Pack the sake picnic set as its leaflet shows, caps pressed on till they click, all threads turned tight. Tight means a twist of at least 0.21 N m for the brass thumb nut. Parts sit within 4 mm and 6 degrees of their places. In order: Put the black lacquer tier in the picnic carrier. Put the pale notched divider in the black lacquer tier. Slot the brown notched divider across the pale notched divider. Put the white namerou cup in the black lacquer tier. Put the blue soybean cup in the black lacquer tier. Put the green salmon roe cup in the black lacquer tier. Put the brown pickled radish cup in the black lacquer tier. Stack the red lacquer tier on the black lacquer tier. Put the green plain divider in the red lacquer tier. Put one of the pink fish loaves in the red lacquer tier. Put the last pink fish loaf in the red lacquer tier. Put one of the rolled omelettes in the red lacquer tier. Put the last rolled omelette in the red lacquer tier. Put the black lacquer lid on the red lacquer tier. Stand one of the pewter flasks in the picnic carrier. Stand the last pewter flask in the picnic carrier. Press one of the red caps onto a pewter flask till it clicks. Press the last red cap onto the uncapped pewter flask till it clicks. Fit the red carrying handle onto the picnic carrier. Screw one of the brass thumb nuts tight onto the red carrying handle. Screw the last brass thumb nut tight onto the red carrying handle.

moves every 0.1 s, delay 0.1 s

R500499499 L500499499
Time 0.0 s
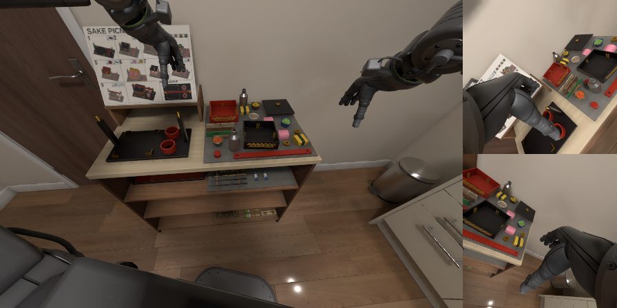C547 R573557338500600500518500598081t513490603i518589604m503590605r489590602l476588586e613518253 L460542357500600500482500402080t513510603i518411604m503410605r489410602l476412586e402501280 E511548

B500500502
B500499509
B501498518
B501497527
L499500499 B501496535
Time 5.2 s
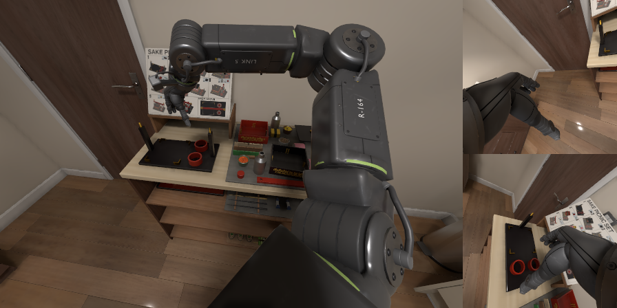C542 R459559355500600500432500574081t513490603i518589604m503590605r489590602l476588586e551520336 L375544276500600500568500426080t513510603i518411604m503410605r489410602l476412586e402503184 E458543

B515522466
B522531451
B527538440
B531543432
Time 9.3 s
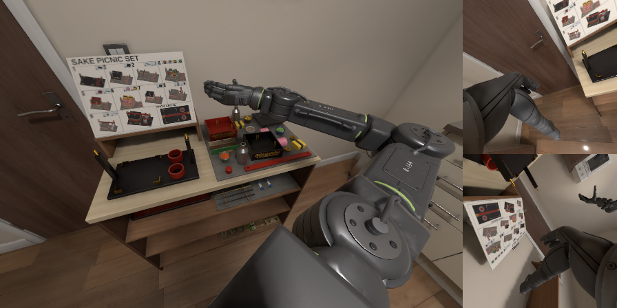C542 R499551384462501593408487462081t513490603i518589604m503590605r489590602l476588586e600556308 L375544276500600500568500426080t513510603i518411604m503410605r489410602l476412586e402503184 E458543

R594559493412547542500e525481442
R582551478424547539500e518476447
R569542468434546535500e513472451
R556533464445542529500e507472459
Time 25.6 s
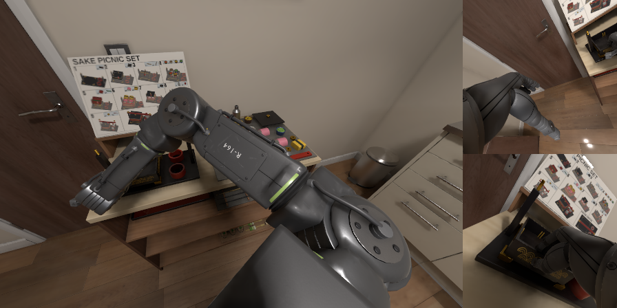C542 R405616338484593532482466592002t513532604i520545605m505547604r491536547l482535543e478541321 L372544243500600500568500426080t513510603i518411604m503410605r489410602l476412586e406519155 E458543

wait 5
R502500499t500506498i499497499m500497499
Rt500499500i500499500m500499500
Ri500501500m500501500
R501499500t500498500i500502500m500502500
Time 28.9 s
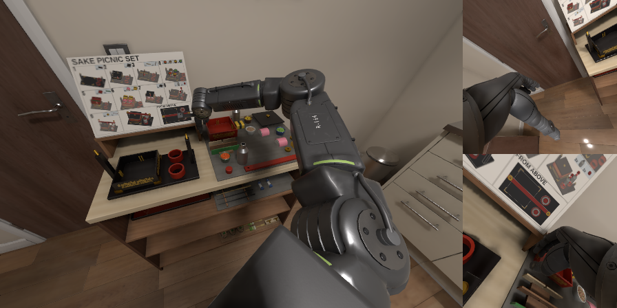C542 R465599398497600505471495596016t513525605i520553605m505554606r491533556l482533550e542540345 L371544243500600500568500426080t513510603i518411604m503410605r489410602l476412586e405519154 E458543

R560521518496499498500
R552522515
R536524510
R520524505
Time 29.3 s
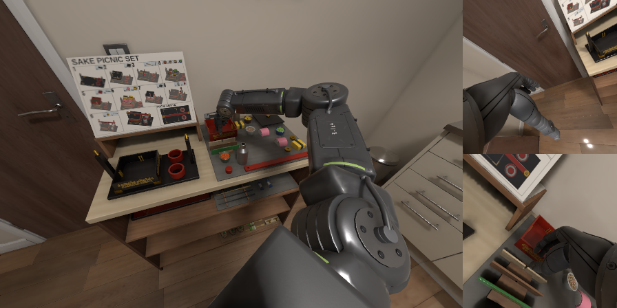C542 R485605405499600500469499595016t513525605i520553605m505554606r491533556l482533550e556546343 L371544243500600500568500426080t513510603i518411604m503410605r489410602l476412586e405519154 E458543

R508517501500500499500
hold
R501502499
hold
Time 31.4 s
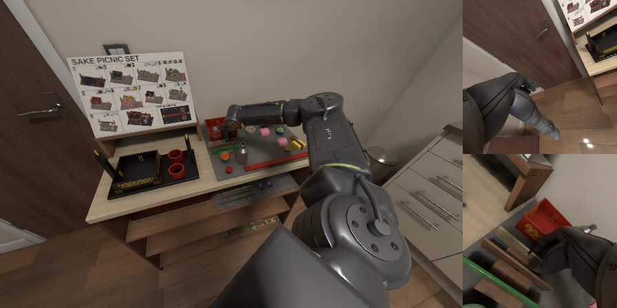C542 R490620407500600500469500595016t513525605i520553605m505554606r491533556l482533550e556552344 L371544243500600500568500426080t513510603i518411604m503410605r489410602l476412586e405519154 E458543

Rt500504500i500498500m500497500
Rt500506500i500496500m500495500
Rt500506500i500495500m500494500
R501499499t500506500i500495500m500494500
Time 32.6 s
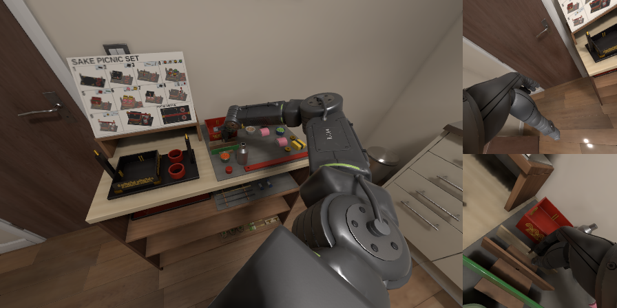C542 R490620407500600500469500595000t513534605i520546605m506546606r491533554l482533548e556552343 L371544243500600500568500426080t513510603i518411604m503410605r489410602l476412586e405519154 E458543

R492476496e499489499
R478470489e490487502
R462472483r500500498l501501498e477484505
R450476478500500499500
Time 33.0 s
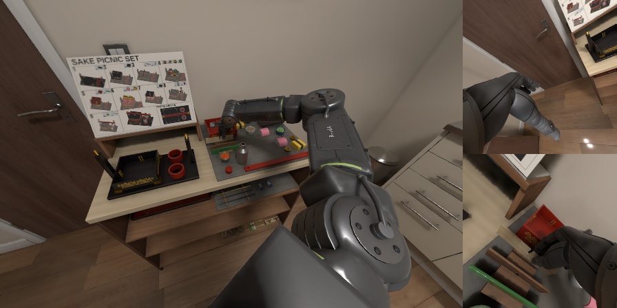C542 R486613405500600500469500595000t513534605i520547605m506546606r491533552l482533547e556549343 L371544243500600500568500426080t513510603i518411604m503410605r489410602l476412586e405519154 E458543

R443480477501500498500
R440481477501500498500i499496498r500501498l500501499
R440480478501500498500
R442477478501500498500e449485500
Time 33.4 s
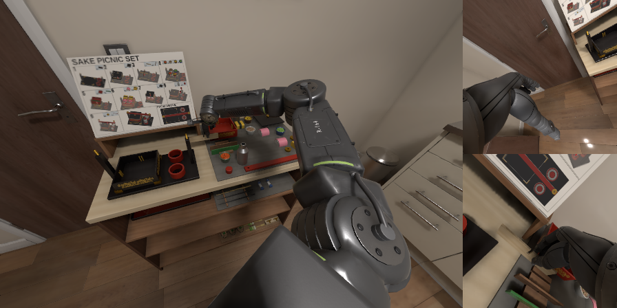C542 R467606398502600501469500595000t513534605i520547605m506546606r492534549l482535545e544545346 L371544243500600500568500426080t513510603i518411604m503410605r489410602l476412586e405519154 E458543

R444474477501500498500
R446475472501500498500
R447479466501500498500
R448486461
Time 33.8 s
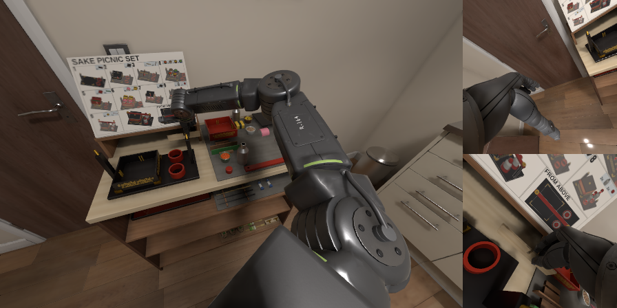C542 R448598390505600502469500595000t513534605i520547605m506546606r492534549l482535544e527540345 L371544243500600500568500426080t513510603i518411604m503410605r489410602l476412586e405519154 E458543

R449492459500500498500e452493487
R450497458e450496485
R450500458500499499500e450497482
R450503458501499499500e449503480
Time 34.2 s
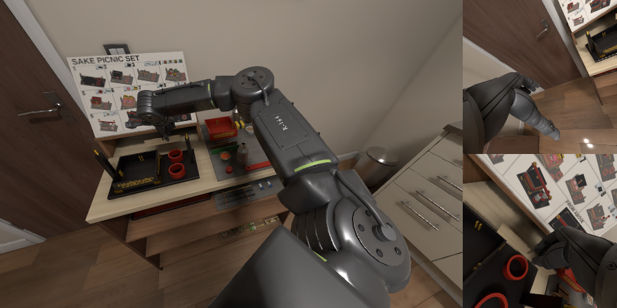C542 R428595374507600502469500595000t513534605i520547605m506546606r492534549l482535544e507537340 L372544243500600500568500426080t513510603i518411604m503410605r489410602l476412586e405519154 E458543

R451506459
R455509462
R462513467
R474516477
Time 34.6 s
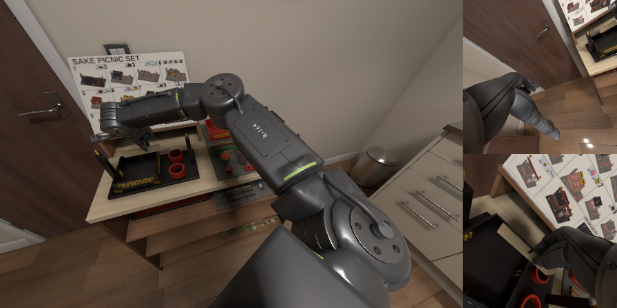C542 R414598363508600503468500595000t513534605i520547605m506546606r492534549l482535544e495539334 L372544243500600500568500426080t513510603i518411604m503410605r489410602l476412586e405519155 E458543

R486518487
R495514495
hold
hold
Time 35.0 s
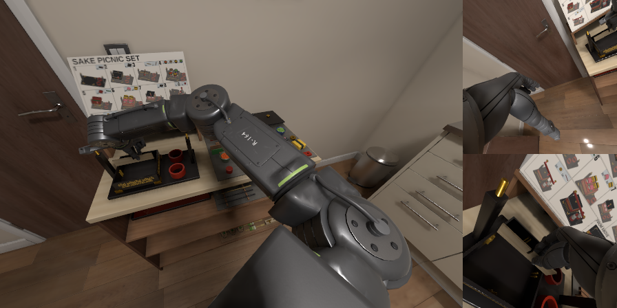C542 R408603358508600503468500595000t513534605i520547605m506546606r492534549l482535544e488543330 L372544243500600500568500426080t513510603i518411604m503410605r489410602l476412586e406519155 E458543

hold
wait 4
R502499500
R503499501
hold
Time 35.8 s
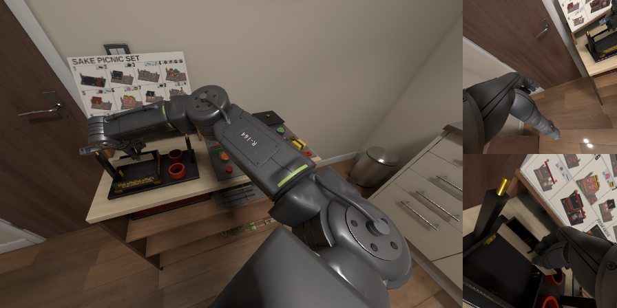C542 R408604358508600503468500595000t513534605i520547605m506546606r492534549l482535544e488544331 L372544243500600500568500426080t513510603i518411604m503410605r489410602l476412586e405519154 E458543

hold
hold
hold
R501501499500498497500t502510496i499496499m499494497r500501499
R501502498501497495500
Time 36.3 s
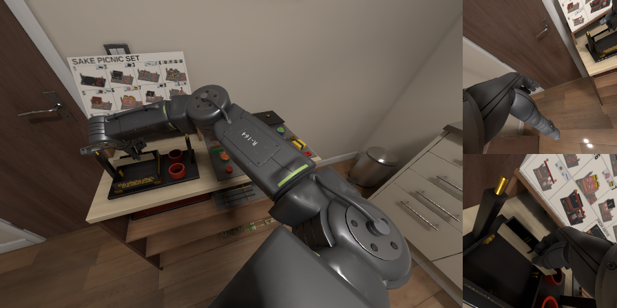C542 R409604359508600503468500595000t513534605i520547605m506546606r492534549l482535544e488544331 L372544243500600500568500426080t513510603i518411604m503410605r489410602l476412586e405519154 E458543

R501503498501497495500
hold
hold
R502499500
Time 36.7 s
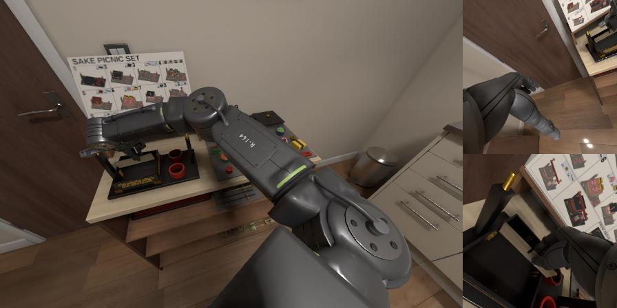C542 R409605358513599504465501594000t514534605i520547605m505545606r492535548l482535544e486544330 L372544243500600500568500426080t513510603i518411604m503410605r489410602l476412586e406519155 E458543

hold
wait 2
R502499500501495504500
R503499500502491506500t500509497r500501500e516495510
R504499500502491506500
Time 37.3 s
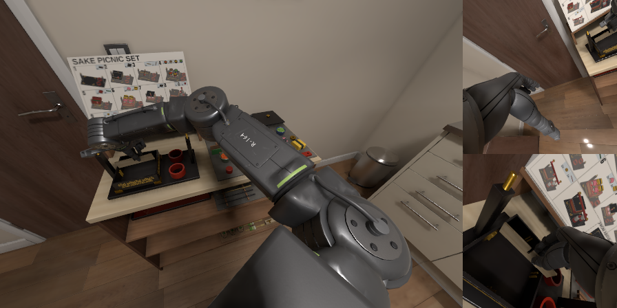C542 R409604358511599505463499593000t514534605i520547605m505545606r492535548l482535544e487544330 L372544243500600500568500426080t513510603i518411604m503410605r489410602l476412586e406519155 E458543

hold
hold
R501500499
hold
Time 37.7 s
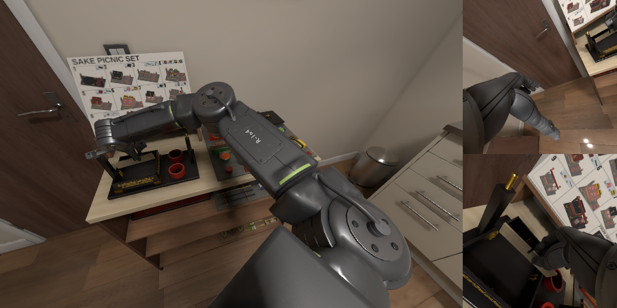C542 R409604358506600507457496590000t513534605i520547605m505545606r492536548l482535544e491543333 L372544243500600500568500426080t513510603i518411604m503410605r489410602l476412586e405519154 E458543

hold
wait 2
R501501500500501500500
R500503499
R500505499
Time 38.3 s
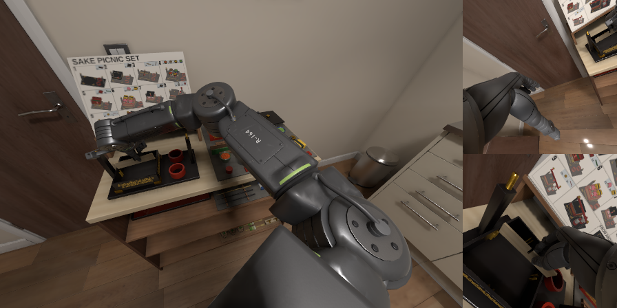C542 R409605358507600507457497590000t513534605i520547605m505545606r492536548l482535544e491543333 L372544243500600500568500426080t513510603i518411604m503410605r489410602l476412586e405519154 E458543

R501506499500501501500
R501506500
R501506500
R500506500
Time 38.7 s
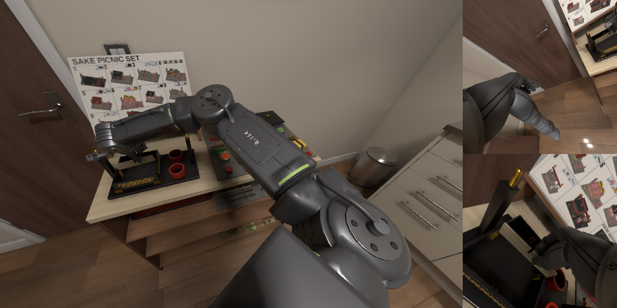C542 R409607358506600507458496591000t513534605i520547605m505545606r492536548l482535544e490544332 L372544243500600500568500426080t513510603i518411604m503410605r489410602l476412586e405519154 E458543

R500506499499500501500
R500506499499500502500
R502505500499500504500
R503505500499500504500
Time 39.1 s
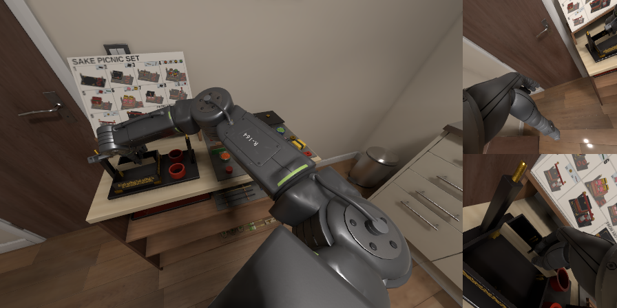C542 R408609358505600506459497591000t513534605i520547605m505545606r492536548l482535544e490546332 L372544243500600500568500426080t513510603i518411604m503410605r489410602l476412586e405519154 E458543

R503506500499500505500
R503506500498500504500
R503507500498500504500e504503503
R503506500e501501501
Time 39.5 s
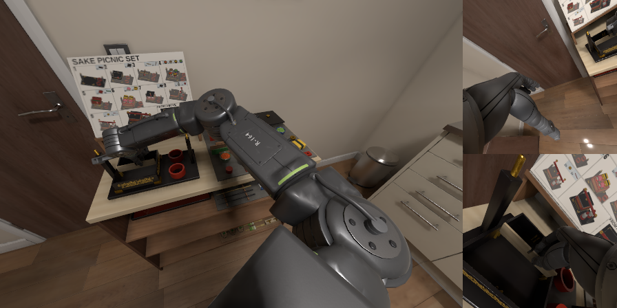C542 R408611358500600504459496591000t513534605i520547605m505545606r492536548l482535544e492547334 L372544243500600500568500426080t513510603i518411604m503410605r489410602l476412586e405519154 E458543

R502506500
R501506500
R501507500
R502507500
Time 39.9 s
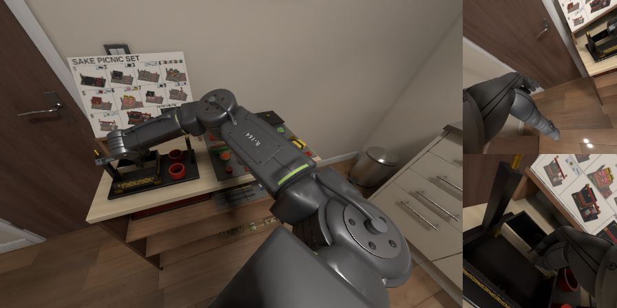C542 R409614358498600504459496591000t513534605i520547605m505545606r492536548l482535544e492547334 L372544243500600500568500426080t513510603i518411604m503410605r489410602l476412586e405519154 E458543

R502506500t499509497m500496498
R502506500
R501506500
hold
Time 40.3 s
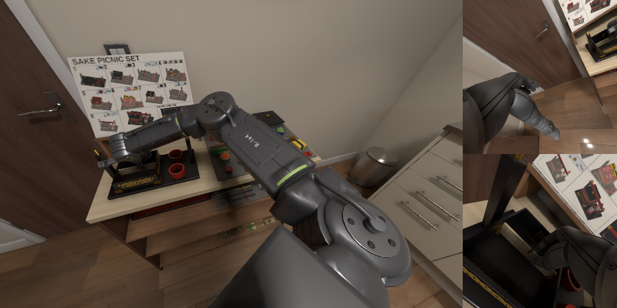C542 R409616358498600503459496591000t513534605i520547605m506545606r492536548l482535544e492549334 L372544243500600500568500426080t513510603i518411604m503410605r489410602l476412586e405519154 E458543

hold
hold
Rt500507498i499496499m499497499
Rt500502500i500499500m500499500
Rt500499500i500501500m500501500
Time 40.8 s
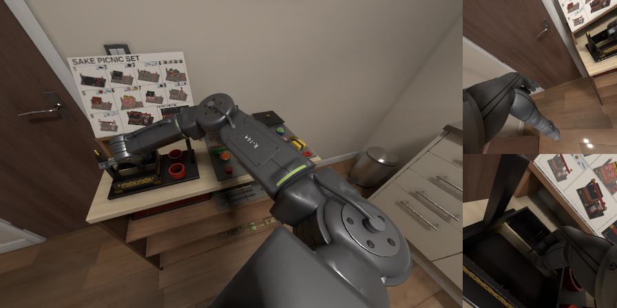C542 R408617358498600504459496591001t513533605i520547606m505546606r492536548l482535544e492549334 L372544243500600500568500426080t513510603i518411604m503410605r489410602l476412586e405519155 E458543

Rt500499500i500501500
Rt500498500i500502500m500502500
Rt500498500i500503500m500503500
Rt500494500i500506500m500506500r500500501l500500501
Rt500493499m500506499r500500503l500500502
R502497500t500495499i500503499r500498505l500498504
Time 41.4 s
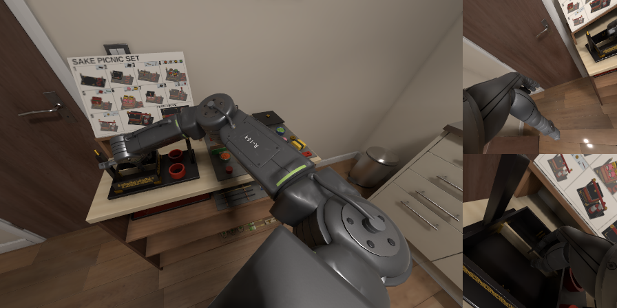C542 R409617358498600503459496591010t513529605i520552606m506551606r492536549l482535545e492549334 L372544243500600500568500426080t513510603i518411604m503410605r489410602l476412586e405519154 E458543

R502494500
R502482500r500500502l500499502
R504472502r500500502l500500501
R515467511l500500501
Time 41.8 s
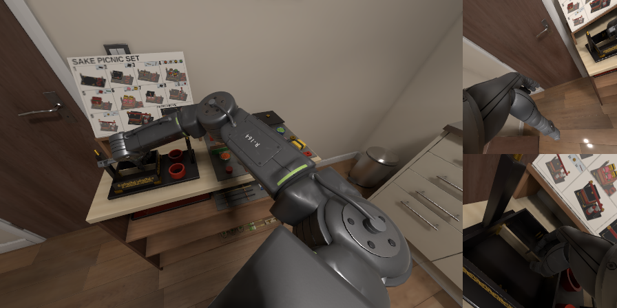C542 R409614358498600503459496591016t513525604i520554605m506554605r492534553l482533548e492548334 L372544243500600500568500426080t513510603i518411604m503410605r489410602l476412586e405519154 E458543

R528470522500501500500e527481512
R540475534499502500500r500500501e537484516
R547480542499503500500l501500501e541486516
R549483546499503500500
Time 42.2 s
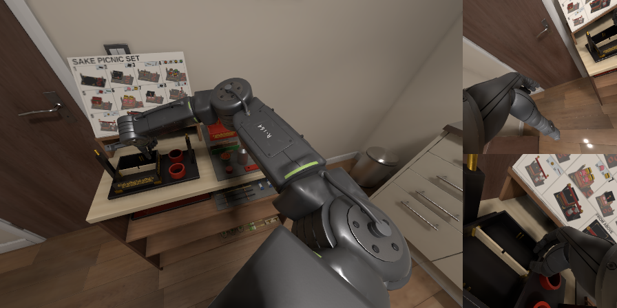C542 R418604366498600503460496592016t513525604i520554605m506554605r492534555l482533549e500542338 L372544243500600500568500426080t513510603i518411604m503410605r489410602l476412586e405519155 E458543

R551485547499503499500
R552489547499503499500
R555492544499503499500
R559497538499503500500e547501508
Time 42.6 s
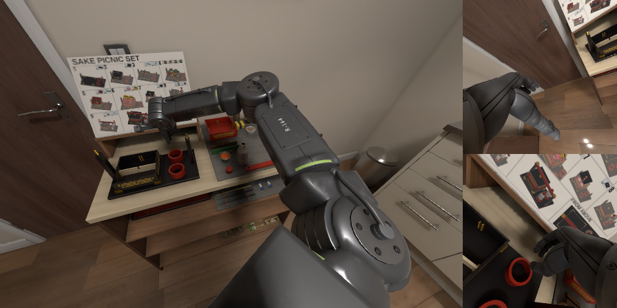C542 R434600382499600502463498593016t513525604i520554605m506554605r492534555l483533550e515540343 L372544243500600500568500426080t513510603i518411604m503410605r489410602l476412586e405519154 E458543

R563501532499503500500e549501506
R566505524499503500500e553502503
R568507518e556504500
R569510513499502499500
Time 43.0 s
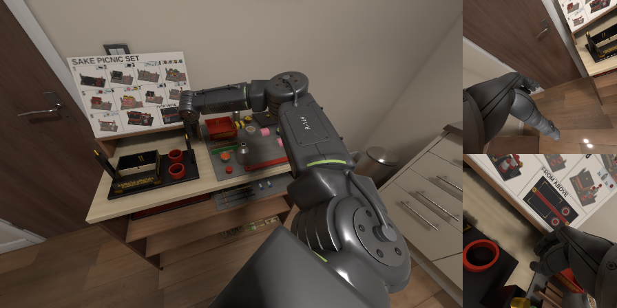C542 R455601393499600501466498594016t513525604i520554605m506554605r492534555l483533550e532541346 L371544242500600500568500426080t513510603i518411604m503410605r489410602l476412586e405519154 E458543

R568512510499502499500
R563516507499502499500
R554519505499502499500
R536521503
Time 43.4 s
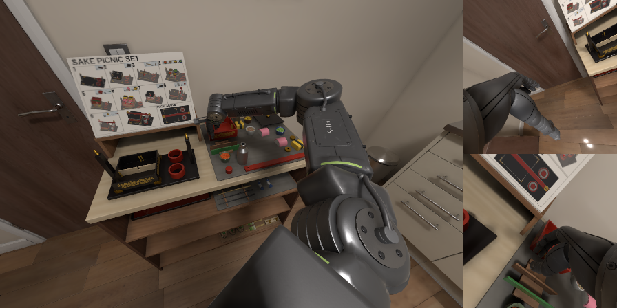C542 R477605396499600500468499595016t513525604i520554605m506554605r492534555l483533550e551544344 L371544243500600500568500426080t513510603i518411604m503410605r489410602l476412586e405519154 E458543

R520522501
R508517500
hold
hold
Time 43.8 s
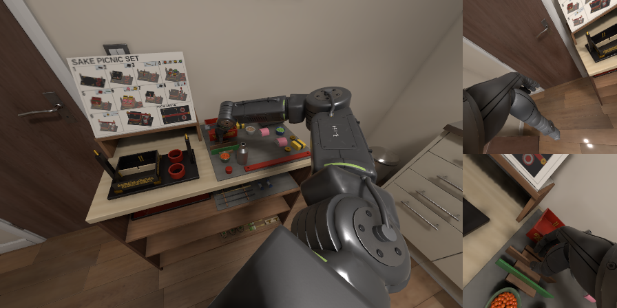C542 R484612397500600500469500595016t513525604i520554605m506554605r492534555l483533550e558548343 L371544243500600500568500426080t513510603i518411604m503410605r489410602l476412586e405519154 E458543

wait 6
R500499499
hold
hold
R500508499
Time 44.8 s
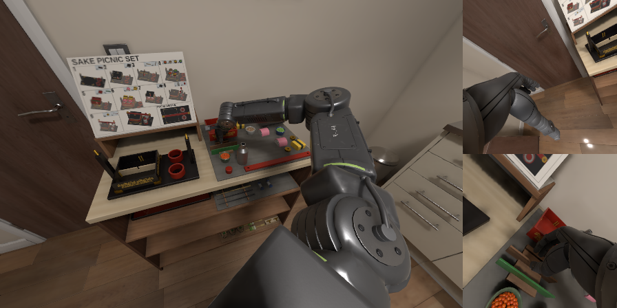C542 R484612397500600500469500595016t513525604i520554605m506554605r492534555l483533550e558548343 L371544243500600500568500426080t513510603i518411604m503410605r489410602l476412586e405519154 E458543

R500517499
R500522500
R500520500
R500513499
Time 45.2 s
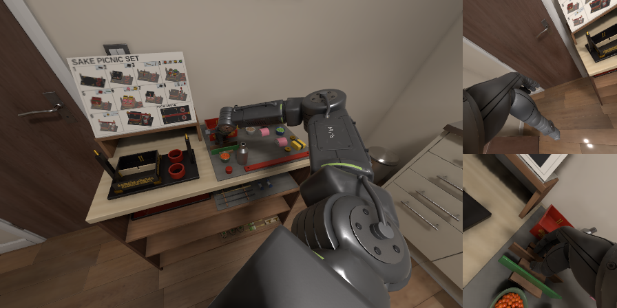C542 R484618397500600500469500595016t513525604i520554605m506554605r492534555l483533550e557549343 L371544243500600500568500426080t513510603i518411604m503410605r489410602l476412586e405519154 E458543

hold
R501501499
Rt500502500i500499500m500498500
Rt500504500i500497500m500496500
Rm500496500
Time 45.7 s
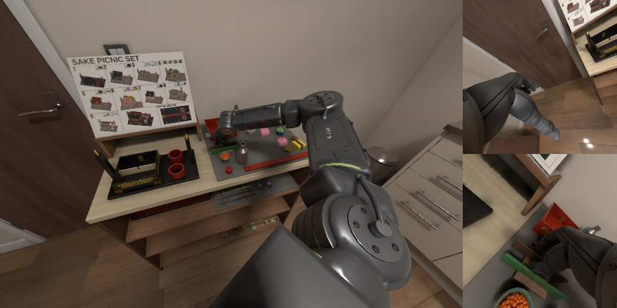C542 R484620397500600500469500595015t513526604i520553605m506553605r492534555l483533550e556551344 L371544243500600500568500426080t513510603i518411604m503410605r489410602l476412586e405519154 E458543

Rt500504500i500497500m500495500
Rt500504500i500497500m500495500
Ri500497500m500495500
Rt500504500i500497500m500495500
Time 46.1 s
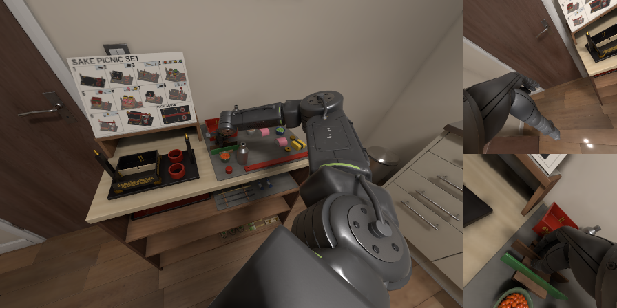C542 R484620397500600500469500595006t513530604i520550605m506548605r492534555l483533550e556551344 L371544243500600500568500426080t513510603i518411604m503410605r489410602l476412586e405519154 E458543

Rt500504500i500497500m500497500
Rt500499500i500497501m499500500
Ri500496500
Ri500495500
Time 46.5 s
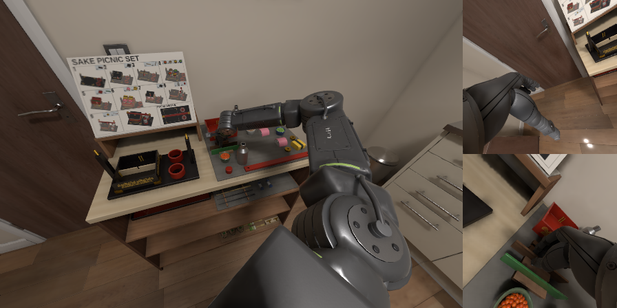C542 R484620397500600500469500595003t513531605i520547606m505546606r492534555l483533550e556550344 L371544243500600500568500426080t513510603i518411604m503410605r489410602l476412586e405519154 E458543

Rt500505499i499499499m500497499
Rt500510497i499498498m500495498r500500498l500500498
Ri499498498
R500497499i499497499r500500497l500500498
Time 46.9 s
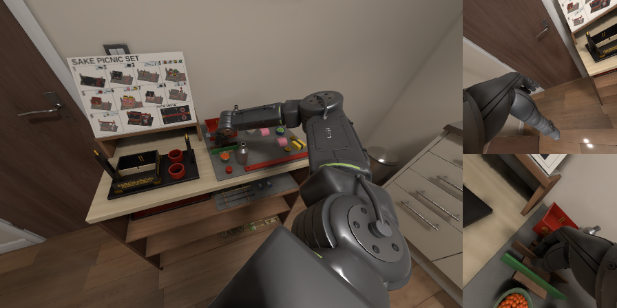C542 R484620397500600500469500595001t513532604i520545605m505545606r492534554l482533549e556551344 L371544243500600500568500426080t513510603i518411604m503410605r489410602l476412586e405519154 E458543

R498486500500498500500t501507498i499496499m500495498l500500498
R494474500501496500500r500500498
R488467500501490500500r500500498l500500498
R481468498501483500500
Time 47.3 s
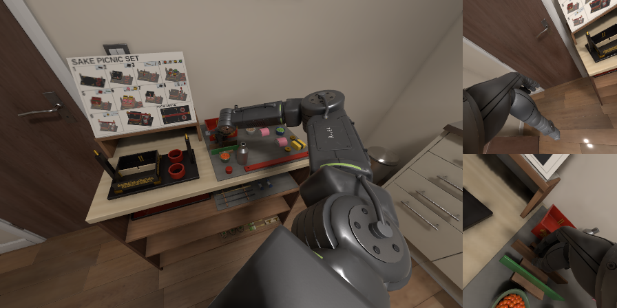C542 R483617397500600500467500595000t513532604i520545605m506545606r492534552l482533547e556550343 L371544243500600500568500426080t513510603i518411604m503410605r489410602l476412586e405519154 E458543

R472470497501478500500i499497499r500500498l500501498
R464473495502476499500
R456474491502476500500
R450476487502476500500r499501499l500501499
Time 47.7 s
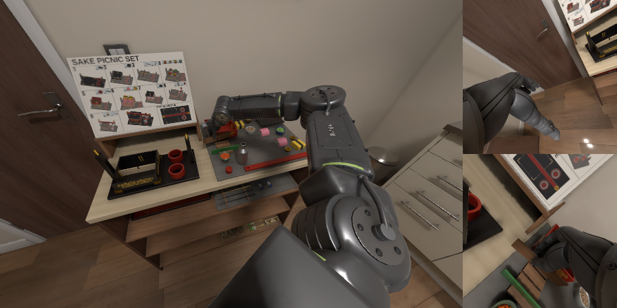C542 R473605396501600502445499583000t513532604i519546605m506545606r492534550l482534545e552546344 L371544243500600500568500426080t513510603i518411604m503410605r489410602l476412586e405519154 E458543

R445479482501476500500
R441482478501475500500
R439487474502475500500e455495504
R437490471502475500500e452496502
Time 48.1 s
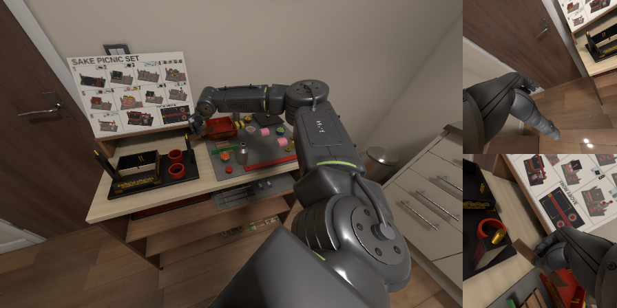C542 R457599392501600503426499567000t513532604i519546605m506544606r491535549l482535544e543544346 L371544243500600500568500426080t513510603i518411604m503410605r489410602l476412586e405519154 E458543

R438493468502476500500e451498500
R439495465502476500500
R441499463501476500500
R444500461501476500500
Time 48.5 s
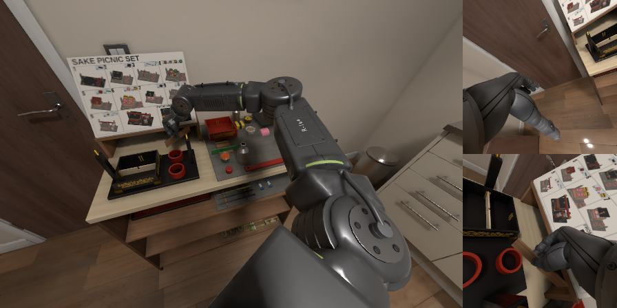C542 R436597382501600505410498543000t513532604i519546605m506544606r491535549l482535544e527543346 L371544243500600500568500426080t513510603i518411604m503410605r489410602l476412586e405519154 E458543

R449502461501476500500
R455502461502476500500e460511491
R461503463502475500500e463511490
R468504465502475500500e467512490
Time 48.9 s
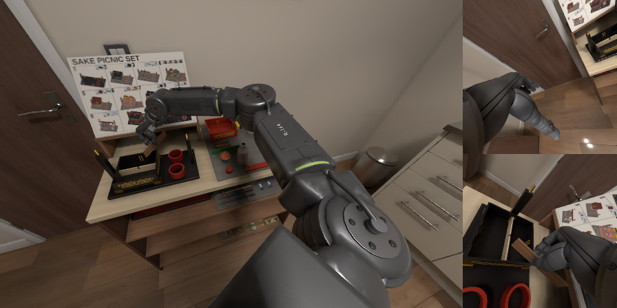C542 R417597369500600506401499515000t513532604i519546605m506544606r491535549l482535544e512547343 L372544243500600500568500426080t513510603i518411604m503410605r489410602l476412586e405519154 E458543

R475504469501476500500e473512490
R481504473501476500500e478513490
R488504478501478500500e483512492
R493506483501481500500e485512494
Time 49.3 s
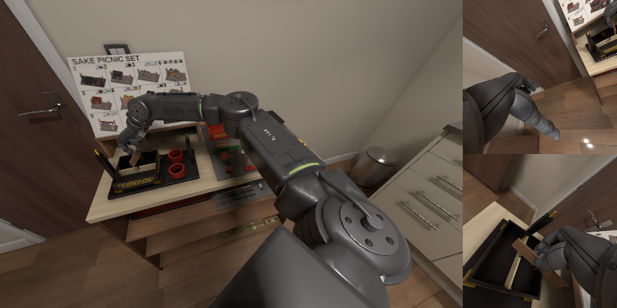C542 R407598357499600508401500483000t513532604i519546605m506544606r491535549l482535544e501551340 L372543243500600500568500426080t513510603i518411604m503410605r489410602l476412586e406519155 E458543

R497512488501487501500e490511497
R499518492
R501516495
hold
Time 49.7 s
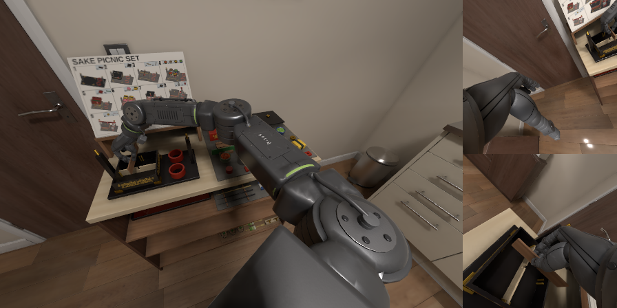C542 R405602353497600509405500469000t513532604i519546605m506544605r491535549l482535544e499554339 L372544242500600500568500426080t513510603i518411604m503410605r489410602l476412586e405519154 E458543

hold
Rt499507498i500497499r500501499
hold
hold
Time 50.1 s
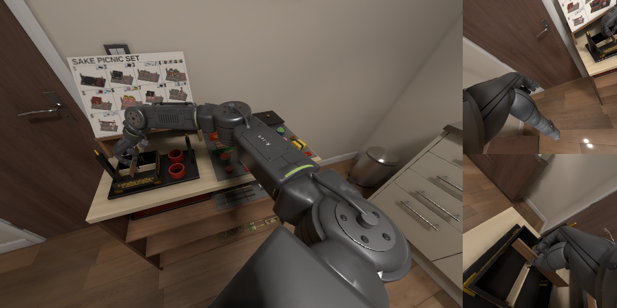C542 R405605352497600509405500469000t513532604i520546605m506544606r491535549l482535544e499555339 L372544242500600500568500426080t513510603i518411604m503410605r489410602l476412586e405519154 E458543

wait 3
R502499500
hold
hold
R502500500500497500500
R502501500501494500500
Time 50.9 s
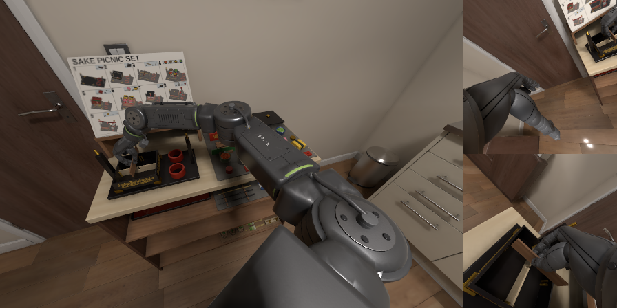C542 R405605352497600509405500469000t513532605i520546605m506545606r491536548l482535544e500555339 L372544242500600500568500426080t513510603i518411604m503410605r489410602l476412586e405519154 E458543

R501501500501494500500
R501501500
hold
hold
